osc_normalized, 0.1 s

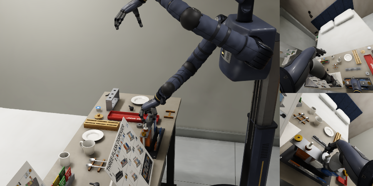R 504 -80 141, 0 0 -100, 96 -27 0, 27, tips 9 25 124, 24 67 125, 6 68 125, -10 41 57, -21 41 52. L 591 -109 676, 0 0 -100, -100 0 0, 96, tips 15 12 123, 21 -106 124, 4 -106 125, -13 -107 122, -28 -104 102. Base. Camera 755 1642 1183, -11 -89 -45, -99 13 -2

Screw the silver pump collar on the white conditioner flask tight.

[0.003, 0.002, 0.002, 0.013, -0.004, -0.154, 0.77, 0.000, 0.000, 0.000, 0.000, 0.000, 0.000, 0.000, 0.000, 0.000, -0.006, 0.005, -0.002, 0.000, 0.000, 0.000, 0.000, 0.000, 0.000, 0.000, 0.000, 0.000, -1.00, 0.000, 0.000, 0.000, 0.000, 0.000, 0.000, 0.000, 0.000, 0.000, 0.000, 0.000, 0.000, 0.000, 0.000, 0.000, 0.000, 0.000, 0.000]
